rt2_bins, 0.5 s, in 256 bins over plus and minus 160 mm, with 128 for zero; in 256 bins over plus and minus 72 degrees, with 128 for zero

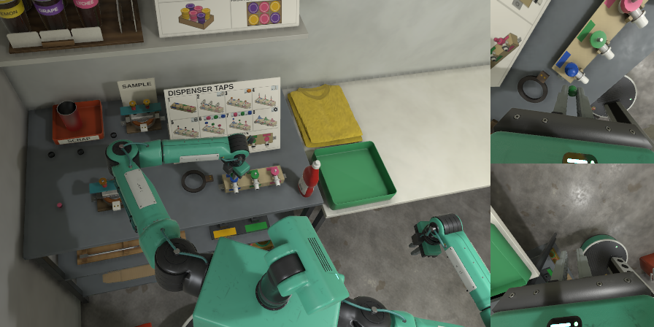R 452 -478 167, -1 0 -100, -95 -30 0, 17. L 546 219 136, 5 3 -100, -50 -87 -5, 16. Base. Camera -205 86 1453, 53 6 -85, 28 -96 10

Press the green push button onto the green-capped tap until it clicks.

0 128 128 128 128 128 128 216 168 73 118 129 128 128 238 128 128 128
